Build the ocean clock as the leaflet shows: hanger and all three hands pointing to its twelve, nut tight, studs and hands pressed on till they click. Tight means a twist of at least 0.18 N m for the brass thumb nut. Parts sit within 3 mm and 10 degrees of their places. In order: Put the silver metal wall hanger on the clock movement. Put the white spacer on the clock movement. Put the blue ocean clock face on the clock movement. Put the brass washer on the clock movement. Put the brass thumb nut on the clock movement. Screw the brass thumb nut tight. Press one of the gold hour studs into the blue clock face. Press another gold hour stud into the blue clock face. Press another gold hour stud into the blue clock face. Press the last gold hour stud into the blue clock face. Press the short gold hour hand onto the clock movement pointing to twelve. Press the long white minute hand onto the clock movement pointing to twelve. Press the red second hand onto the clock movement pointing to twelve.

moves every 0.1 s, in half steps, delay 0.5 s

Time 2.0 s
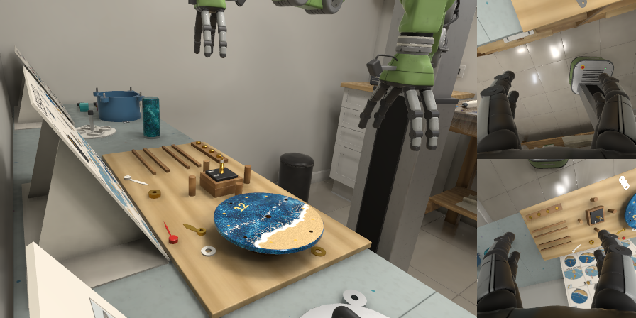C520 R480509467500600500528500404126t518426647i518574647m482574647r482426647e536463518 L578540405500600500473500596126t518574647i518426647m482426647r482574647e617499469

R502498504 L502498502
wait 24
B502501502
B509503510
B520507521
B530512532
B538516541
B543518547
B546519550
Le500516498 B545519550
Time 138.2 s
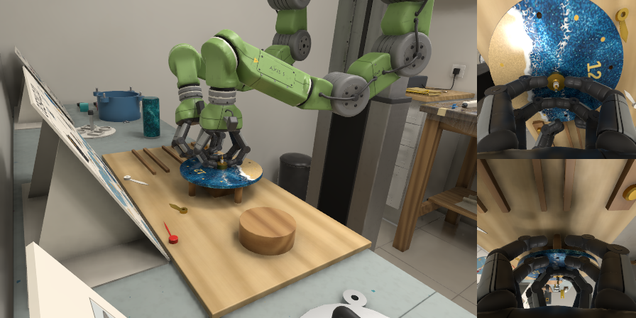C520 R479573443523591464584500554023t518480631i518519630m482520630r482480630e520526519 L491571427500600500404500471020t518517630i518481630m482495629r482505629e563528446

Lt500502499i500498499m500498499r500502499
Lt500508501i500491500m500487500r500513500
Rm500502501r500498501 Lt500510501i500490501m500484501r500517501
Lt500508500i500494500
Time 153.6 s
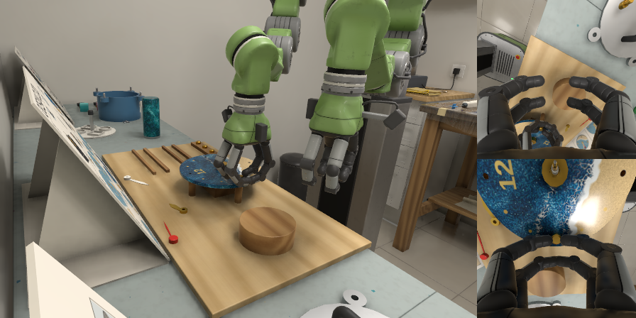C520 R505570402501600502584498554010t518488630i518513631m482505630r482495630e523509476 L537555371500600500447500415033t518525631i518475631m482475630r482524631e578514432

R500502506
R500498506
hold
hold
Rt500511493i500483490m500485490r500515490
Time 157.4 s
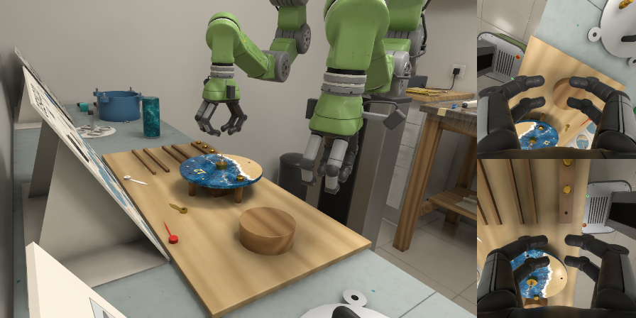C520 R488566464501600500584499554023t518481631i518519631m482519631r482481630e530522525 L537555371500600500447500415033t518525631i518475631m482475630r482524631e578514432

hold
hold
R502498502
R502498502
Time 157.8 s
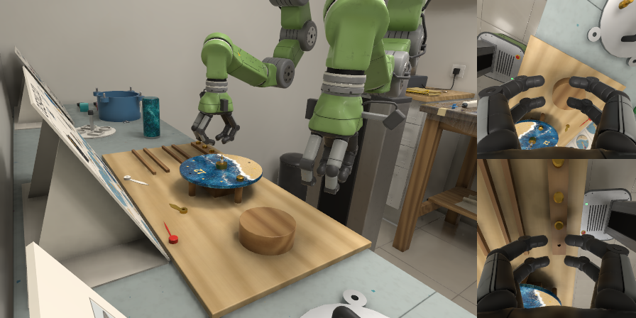C520 R485574475501600500584500554023t518481631i518519631m482519631r482481630e534526532 L537555371500600500447500415033t518525631i518475631m482475630r482524631e578514432

hold
hold
hold
hold
hold
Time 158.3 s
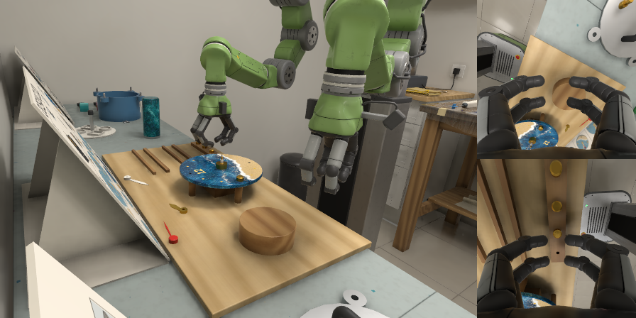C520 R485575475500600500584500554023t518481631i518519631m482519631r482481630e534526533 L537555371500600500447500415033t518525631i518475631m482475630r482524631e578514432

hold
R502500500
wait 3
R502514500
R504528498
R504528500
R504522500
R502512502
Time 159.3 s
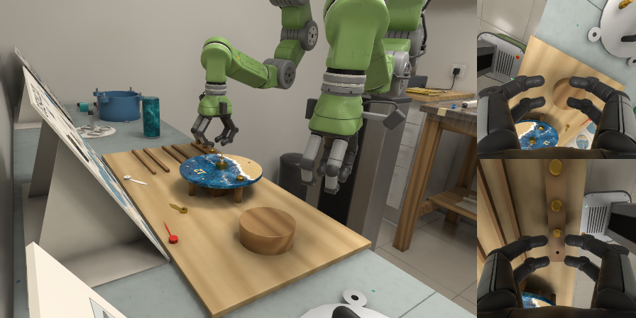C520 R485575475500600500584500554023t518481631i518519631m482519631r482481630e534526532 L537555371500600500447500415033t518525631i518475631m482475630r482524631e578514432

R502504502
hold
Rt500503500i500497500m500497500r500502500
Rt500505500i500495500m500495500r500504500
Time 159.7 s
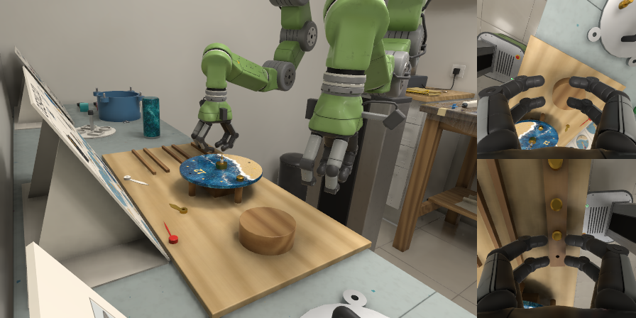C520 R486580475500600500584500554023t518481631i518519631m482519631r482481630e535528533 L537555371500600500447500415033t518525631i518475631m482475630r482524631e578514432

Rt500505500i500495500m500495500r500504500
Rt500504500i500495500m500495500r500504501
Rt500503500i500495500m500495500r500505501
Rt500503500i500497500m500495500r500505500
